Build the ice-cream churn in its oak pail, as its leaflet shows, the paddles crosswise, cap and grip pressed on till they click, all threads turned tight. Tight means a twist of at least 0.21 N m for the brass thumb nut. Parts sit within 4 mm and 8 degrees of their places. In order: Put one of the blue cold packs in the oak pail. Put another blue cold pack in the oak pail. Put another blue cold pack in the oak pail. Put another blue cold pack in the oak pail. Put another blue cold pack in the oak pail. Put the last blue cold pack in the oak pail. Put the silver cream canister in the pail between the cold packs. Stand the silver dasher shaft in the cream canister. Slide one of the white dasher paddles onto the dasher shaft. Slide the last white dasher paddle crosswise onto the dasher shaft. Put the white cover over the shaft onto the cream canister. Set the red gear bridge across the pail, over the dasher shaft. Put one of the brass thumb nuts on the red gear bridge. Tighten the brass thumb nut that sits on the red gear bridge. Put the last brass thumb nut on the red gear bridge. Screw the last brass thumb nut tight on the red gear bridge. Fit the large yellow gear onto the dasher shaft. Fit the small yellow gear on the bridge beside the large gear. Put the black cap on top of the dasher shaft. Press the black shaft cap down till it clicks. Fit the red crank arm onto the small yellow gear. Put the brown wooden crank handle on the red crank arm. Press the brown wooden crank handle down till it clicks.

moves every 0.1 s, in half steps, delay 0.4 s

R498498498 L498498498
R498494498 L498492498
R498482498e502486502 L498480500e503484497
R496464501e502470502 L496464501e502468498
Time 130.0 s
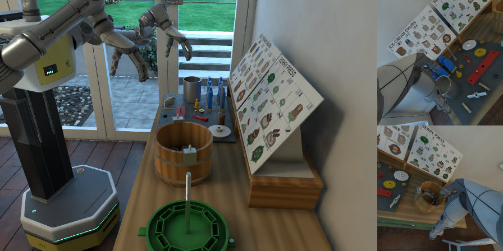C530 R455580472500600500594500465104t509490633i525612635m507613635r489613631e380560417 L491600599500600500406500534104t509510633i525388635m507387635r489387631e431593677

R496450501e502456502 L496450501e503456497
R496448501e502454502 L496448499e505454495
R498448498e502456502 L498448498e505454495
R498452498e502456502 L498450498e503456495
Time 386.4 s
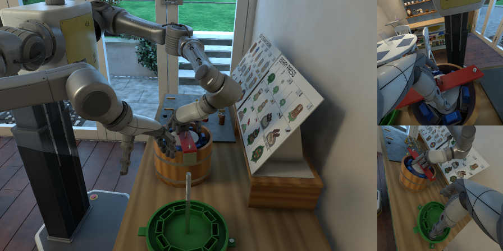C530 R481603383500600500578500563104t509490633i525612635m506613635r489613631e378552343 L502623454491591540598501521070t509507634i516389634m507453579r490457570e495558511

hold
hold
hold
hold
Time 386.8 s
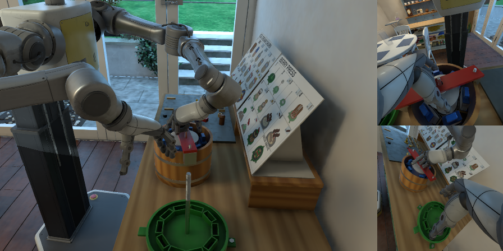C530 R480603383500600500578500563104t509490633i525612635m506613635r489613631e377552343 L502623454491591540598500521073t509509633i516387634m507453580r490456572e495558511

L498468502t501496500i500508501
L496438502t501493500i500511501e504458500
L496410504t502491501i500513501
L498402508500498500500t502490500i500511500
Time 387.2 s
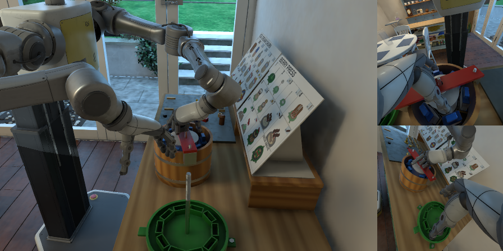C530 R480603383500600500578500563104t509490633i525612635m506613635r489613631e377552343 L502623454491591540598500521074t509510633i516387634m507453580r490456571e495558511

L503418522498488500500t502490500i500511500
L506448540496478500500t502489500i500511500
L513488567494462500500t502489500i500511500e538488608
L518520589492450498500t502489500i500511500e538502644
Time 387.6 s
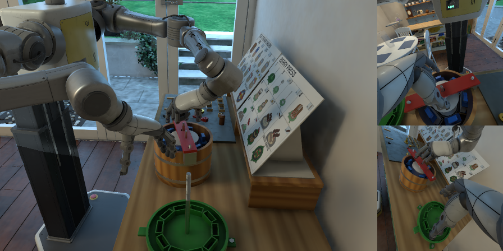C530 R480603383500600500578500563104t509490633i525612635m506613635r489613631e377551343 L502610454492591540598500521059t510502634i516400635m507453580r490456571e497551512

L520536605490440496500t502489500i500505500e531510671
L520542611490436496500t502491500i500505500e513512681
L519544615490432494500t500499500i500504499
L519544615490432492500t500492499i501514498m500500498r500500498
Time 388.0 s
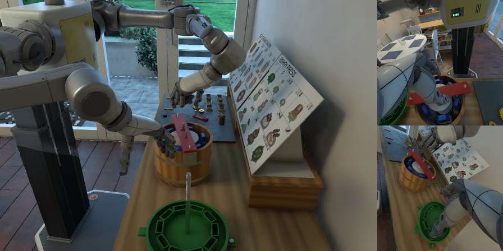C530 R480603383500600500578500563104t509490633i525612635m506613635r489613631e378552343 L504602463485593535592500540039t512488634i517414635m507453580r490456571e503544528

L522544613492434490500t500502500i500501500m500500501r499500500
L520544613492434490500t500499501m500500501r500500501e450498654
L520546613494434490500t500500501e438490642
L520544613496434490500e431484627
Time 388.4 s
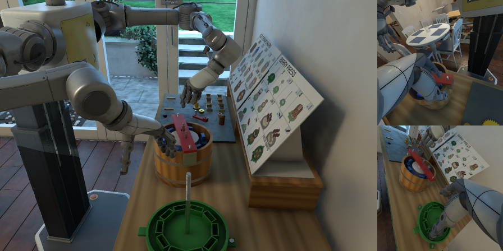C530 R480603383500600500578500563104t509490633i525612635m506613635r489613631e377552343 L508611485477595520564499577027t514480634i517421635m507453580r490456571e506545565

L520544611498434488500
L518544611500434488500
L518542611501434486500
L518544611503434486500
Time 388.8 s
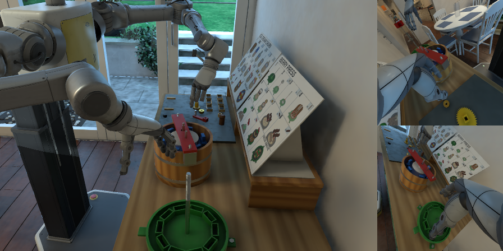C530 R480603383500600500578500563104t509490633i525612635m506613635r489613631e377552343 L513621507479598505521500598025t514478634i517421635m507453580r489456572e495545599

L518544607504434488500
L516544607504434488500
L518544605506436488500
L518546603508436490500
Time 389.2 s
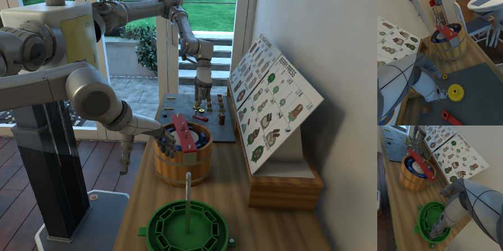C530 R480603383500600500578500563104t509490633i525612635m506613635r489613631e377552343 L517630530487599497473500596024t514477634i517421635m507453580r490456572e479541621

L519542589506444490500
L515538573506456492500
L510540544506472494500
L507540522504486496500
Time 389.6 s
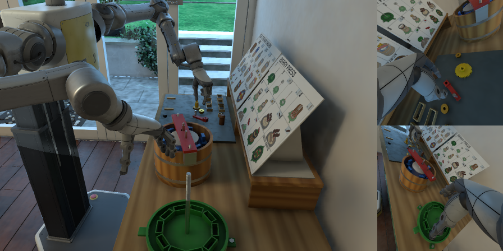C530 R480603383500600500578500563104t509490633i525612635m506613635r489613631e377552343 L521638549495600496437500578024t514477634i517421635m507453580r490456572e462548636

L504528508502494498500
hold
L498500500
hold
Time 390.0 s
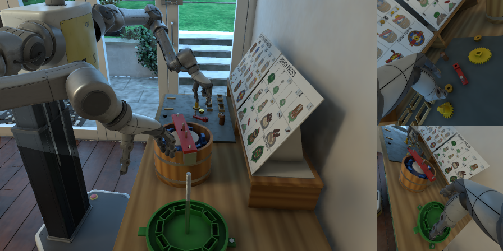C530 R480603383500600500578500563104t509490633i525612635m506613635r489613631e378552343 L524647564500600500415500553024t514477634i517421635m507453580r490456572e453558641

hold
hold
L500500498
hold
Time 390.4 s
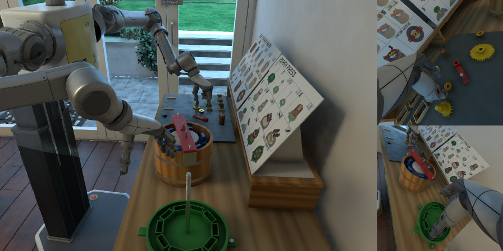C530 R480603383500600500578500563104t509490633i525612635m506613635r489613631e378552343 L524650565500600500414500552024t514477634i517421635m507453580r490456572e452561640

hold
hold
L498516500
L498532500
L498536500
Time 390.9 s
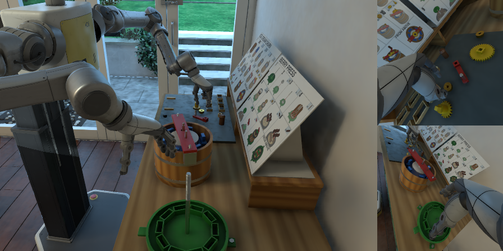C530 R480603383500600500578500563104t509490633i525612635m506613635r489613631e378552343 L524650565500600500414500552024t514477634i517421635m507453580r490456572e453562640

L498528502
L498524502
L498520502
L498510500
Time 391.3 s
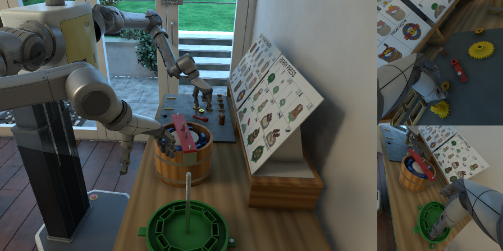C530 R480603383500600500578500563104t509490633i525612635m506613635r489613631e378552343 L524654564500600500414500552024t514477634i517421635m507453580r490456572e453564640

hold
hold
Lt501497500i500501500
Lt501494500i499504500
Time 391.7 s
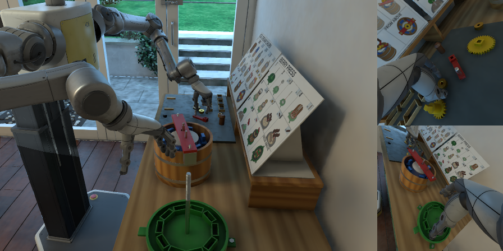C530 R480603383500600500578500563104t509490633i525612635m506613635r489613631e378552343 L524659565500600500415500552024t514477634i517421635m507453580r490456572e453569639

Lt501494500
Lt501495500i500504500
Lt501495500i500505500
Lt501495500i500505500
Li500505500
Lt500499500i500501500
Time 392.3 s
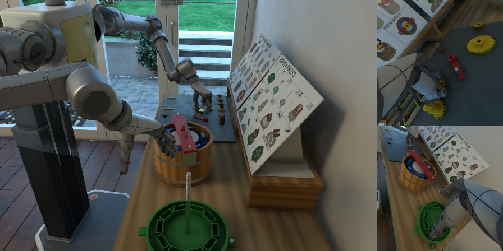C530 R480603383500600500578500563104t509490633i525612635m506613635r489613631e378552343 L524659565500600500414500552017t515472634i516424635m507453580r490456572e453569639

Lt500493498i501508498m500500499r500500498
Lt501486496i502514496m500500496r500500497
Lt501482495i502517495r500500497
Lt501484495m500500496r500500497
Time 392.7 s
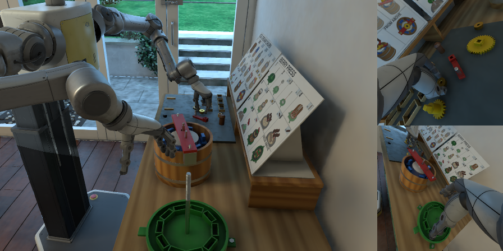C530 R480603383500600500578500563104t509490633i525612635m506613635r489613631e378552343 L524659565500600500414500552012t515469635i516427636m507453580r490456572e453569639

Lt501483495i502517495m500500497r500500497
Lt501483495i503517495m500500497r500500497
Lt500489497i502512497m500500497r500500497
Lt500493498i501508498m500500497r500500497
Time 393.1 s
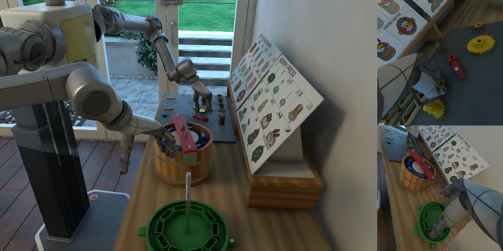C530 R480603383500600500578500563104t509490633i525612635m506613635r489613631e378552343 L524659565500600500414500552010t516467634i516429635m507453577r490456569e453569639

Lt500493498m500500497r500499497
Lt500493498m500500497
Lt500492498m500499497r500499498
Lt500492498r499499498
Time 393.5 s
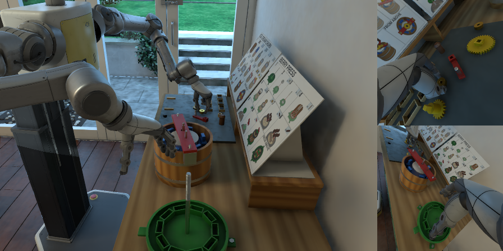C530 R480603383500600500578500563104t509490633i525612635m506613635r489613631e378552343 L524659565500600500414500552010t516467634i516429635m507453573r490456565e453569639

Lt500492498r499499499
Lt500492498
Lt500492498r500499500
Lt500492498
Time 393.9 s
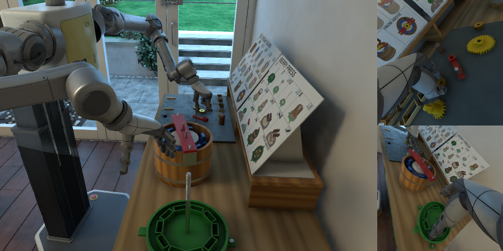C530 R480603383500600500578500563104t509490633i525612635m506613635r489613631e378552343 L524659565500600500414500552011t516468634i516429635m507452569r490455562e453569639

L498496500t500492498
L498474498t500492498
L498452490t500492498
L495442466500496500500t500492498
L490446438500494500500t500492498e529494485
L488448407500492500500t500490498i502509498e545512472
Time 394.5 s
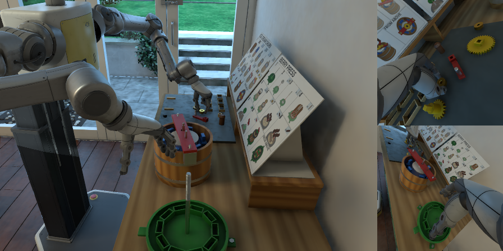C530 R480603383500600500578500563104t509490633i525612635m506613635r489613631e378552343 L524659564500600500414500552011t516468634i516429635m507452569r489454561e453569639

L486446389500488500500t500488497i502511497e560524458
L485444379500488500500t500487496i502513497m500499499r500500499e570536443
L485442377500488500500t500486496i502514496e579534431
L483444377500488500500t500484495i502516495e585532415
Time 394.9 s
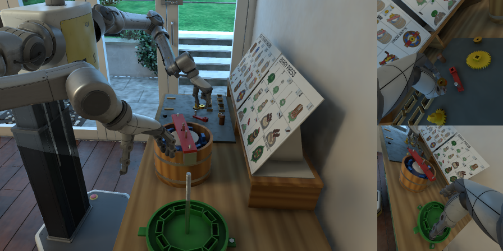C530 R480603383500600500578500563104t509490633i525612635m506613635r489613631e378552343 L524649558500600500413500550011t516468634i516429635m507452569r489454561e455565638

L483444377500488500500t500484495i502517495
L485442377500488500500t500484495
L485442377500486500500t500484495
L483444379500486500500t500484495e579506371
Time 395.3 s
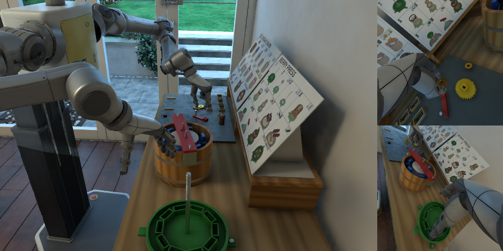C530 R480603383500600500578500563104t509490633i525612635m506613635r489613631e378552343 L521637530500600500409500541010t516466634i517429635m507451568r489454560e469571627

L483444379500488500500t500484495e571494365
L485442379500488500500t500484495e562490358
L485442379500488500500t500484495i503517495e550488352
L485442379500488498500t500484495e540480353
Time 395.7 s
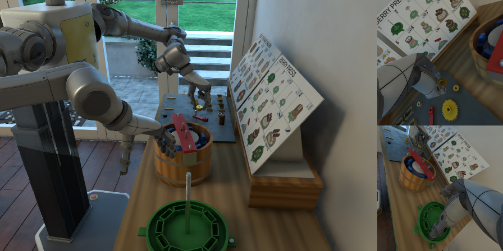C530 R480603383500600500578500563104t509490633i525612635m506613635r489613631e378552343 L518625504500600500405500532010t516466634i516429635m507451568r489454560e487577605

L483442379500488498500t500484495e530466355
L483442379500488500500t500484495e526424359
L483442379500488500500t500484495e517392365
L485442379498488498500t500484495e503386366
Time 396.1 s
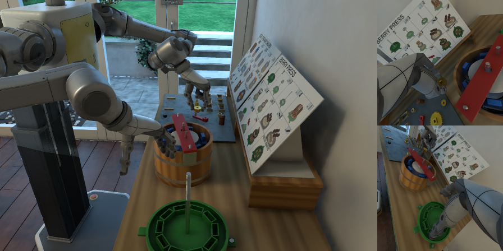C530 R480603383500600500578500563104t509490633i525612635m506613635r489613631e377552343 L515614478500600500403500523010t516466634i516430635m507451568r489454560e500576576

L485444383498488498500t500484495e487416371
L486454393498488500500t500484495e479430383
L488470407498490500500t500484495e472426403
L491500432498494500500t500484495e473446425
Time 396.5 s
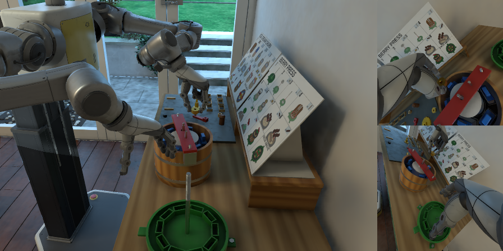C530 R480603383500600500578500563104t509490633i525612635m506613635r489613631e378552343 L512602452500600501401500514010t516466634i517430635m507451568r489454560e505561547

L494534456498496500500t500484495e480492449
L497570480t500484495e489534472
L500588496t500484495e497552484
L500580502t500484495e496550492
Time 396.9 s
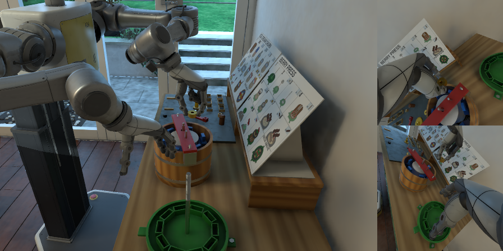C530 R480603382500600500578500563104t509490633i525612635m506613635r489613631e378552343 L509595432500600501400500507010t516466634i517430635m507451568r489454560e501544522

Re502508502 L500556504t500484495e498538498
L498526504498500498500t499484495e498518498
Lt499486496i502514496
L498496502t499488497i502512497
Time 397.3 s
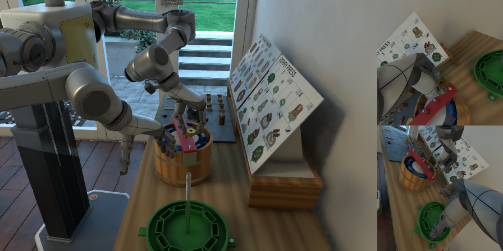C530 R480603383500600500578500563104t509490633i525612635m506613635r489613631e378552343 L508607425500600501400500505010t516466634i517430635m507451568r489454560e498546515

Lt498493498i501507498
Lt499493498
Lt499493498
L498496504t499493498m500501501r500500501
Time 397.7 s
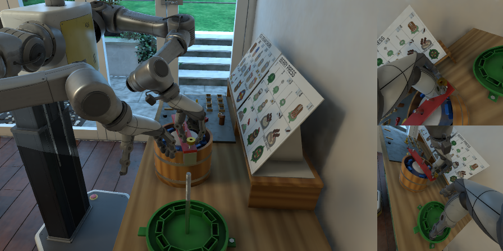C530 R480603383500600500578500563104t509490633i525612635m506613635r489613631e377553343 L509615426501600501400501505010t516467634i517429635m507451568r489454560e498551515

Lt499492498
Lt499492498
L498498504t499492498
Lt499492498
Lt499492498
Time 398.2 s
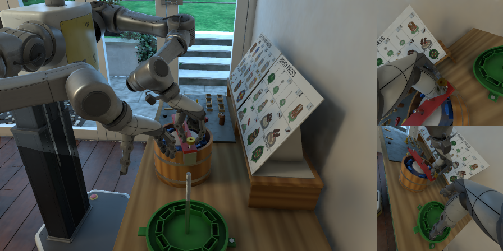C530 R480603383500600500578500563104t509490633i525612635m506613635r489613631e378553343 L509615426500600501400500505011t516467634i517429635m507452568r489454561e498551515

L496498504498500500500t499492498
L494500506494500498500t499492498
L492502506t499492498
L496504504t499492498
L498506504t499492498
L498508502t499492498
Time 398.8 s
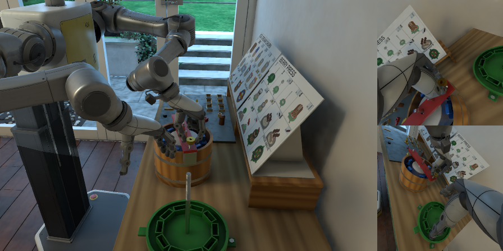C530 R480603383500600500578500563104t509490633i525612635m506613635r489613631e378553343 L508615426501600500400501505011t516467634i517429635m507452569r489454561e498551515

L498508502t499492498
L498508502t499492498
L498506504t499492498
Lt499492498
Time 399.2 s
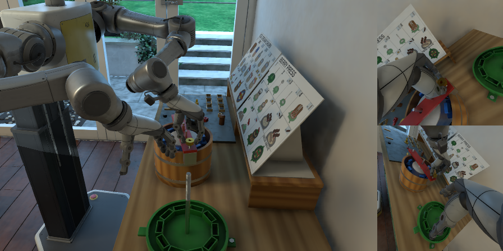C530 R480603383500600500578500563104t509490633i525612635m506613635r489613631e378553343 L508616426501600498400502505011t516467634i517429635m507452569r489454561e499552516

Lt499493498
Lt499493498
Lt499493498
Lt499496499i500504499
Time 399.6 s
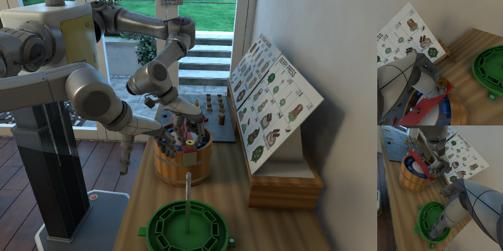C530 R480603383500600500578500563104t509490633i525612635m506613635r489613631e378553343 L508618426501600498400501505011t516467634i517429635m507452569r489454561e498554516

Lt500500501i500501500
Lt500501500i500499500
Lt500501500
Li500499500
Lt500501500i500499500
Lt499504500i500495500
Li500496500
Lt499505500m500501503r500501503
Li499500500m500500506r500502506
Lt500503500i500501500m500501508r500503507
Lm500500507r500501506
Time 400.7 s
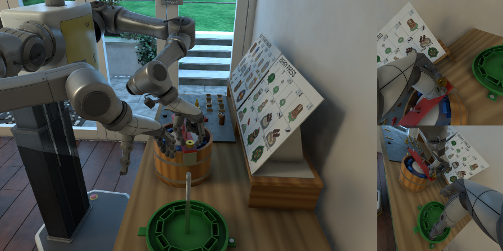C530 R480603383500600500578500563104t509490633i525612635m506613635r489613631e378553343 L508618426501600498400501505016t515471634i516424635m507452569r489454561e498554516

Lm500500502r500501504
Lm500500502r500500503
Lm500500502
hold
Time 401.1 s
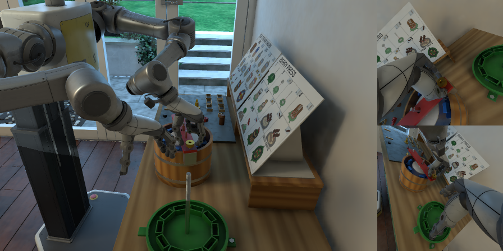C530 R480603383500600500578500563104t509490633i525612635m506613635r489613631e378553343 L508618426501600498400501505020t514475634i516423635m507453575r489456567e498554516

Lm500500502
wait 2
L494496502t500503500i500497500
L490496502t499507500i500493500
L488496502t499509500i500491500
L486498499
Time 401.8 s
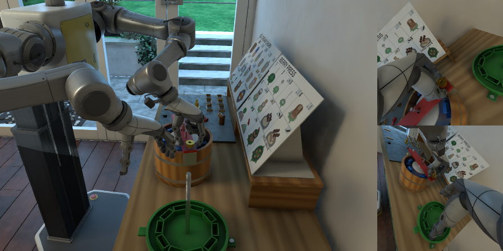C530 R480603383500600500578500563104t509490633i525612635m506613635r489613631e378553343 L508618426501600498400501505021t514475634i516423635m507453580r489456571e498554516

L480498489
L473498479
L465498481
L458500490e489502480
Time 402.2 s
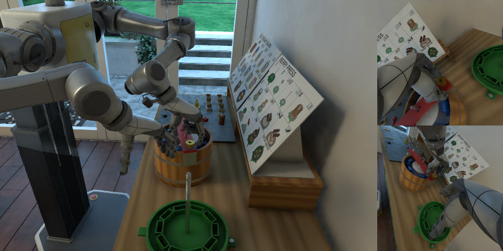C530 R480603383500600500578500563104t509490633i525612635m506613635r489613631e378553343 L506618426501600498400502505032t513482634i516416635m507453580r489456571e498554516

L460498508e496500494
L465498525i499504500e502502504
L481500537i499505500e509504520
L498500544500498500500i498505500e513500527
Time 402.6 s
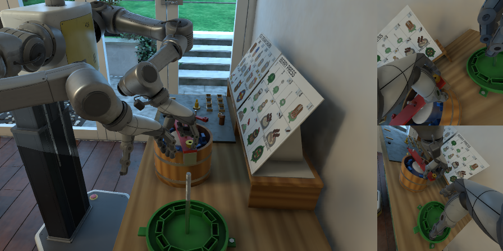C530 R480603382500600500578500563104t509490633i525612635m506613635r489613631e378553343 L501618422501600498400502505036t513484634i517411635m507453580r489456571e496555512

L516500541i497500500
L529500529
L534500513i497494500
L532500497i499492500
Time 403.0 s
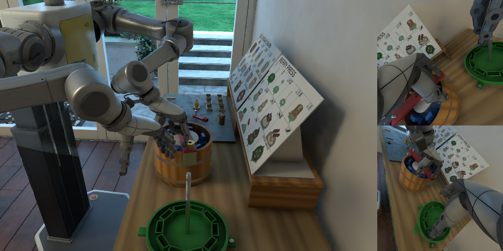C530 R480603382500600500578500563104t509490633i525612635m506613635r489613631e378552343 L495618426502600498400502506033t513485634i518417635m507453580r489456571e497555512

L525498481i500491500
L515496471i500492500
L501496464i501496500
L487496465i502500500
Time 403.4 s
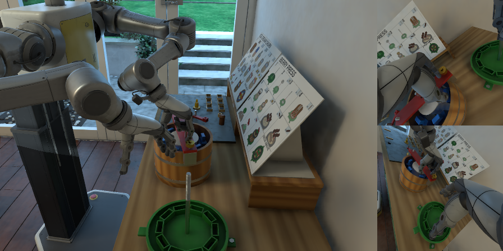C530 R480603383500600500578500563104t509490633i525612635m506613635r489613631e378553343 L500618431502600498400502505032t513485634i515420635m507453580r489456571e499554518

L475496477i503503501
L468498491i502506501e491498482
L468498509i501507500
L471500525i500507500
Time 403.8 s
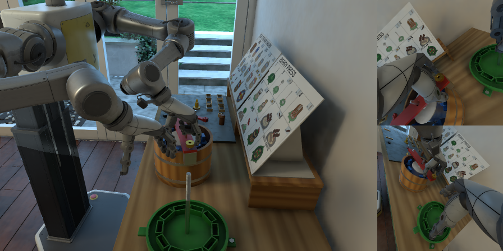C530 R481603383500600500578500563104t509490633i525612635m506613635r489613631e378553343 L503618425501600498400501504038t513485634i514407635m507453580r489456571e497555514

L483500535i499506499
L496500542i498505500
L514500541i498501500
L529500531i498497500
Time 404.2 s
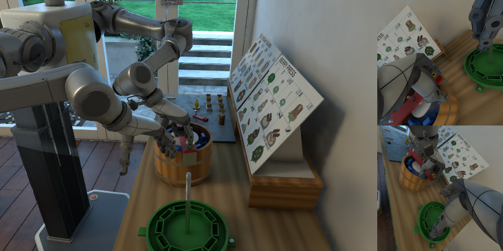C530 R480603382500600500578500563104t509490633i525612635m506613635r489613631e378553343 L497618423502600498400502505037t513485634i518411636m507453580r489456571e496554511

L536500513i498494500
L534498497i498492500
L525498481i499490500e495492486
L515498469i500491500
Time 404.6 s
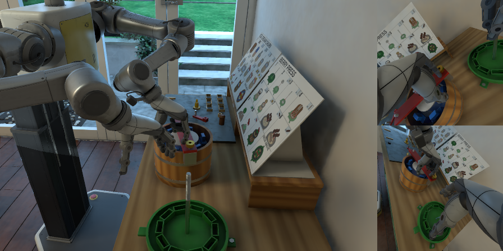C530 R480602383500600500578500563104t509490633i525612635m506613635r489613631e378553343 L496618430502600497400502505031t513485634i517421635m507453580r489456571e498555516

L500496462i501495500
L487496463
L475496477i502503501
L468498491i502505501
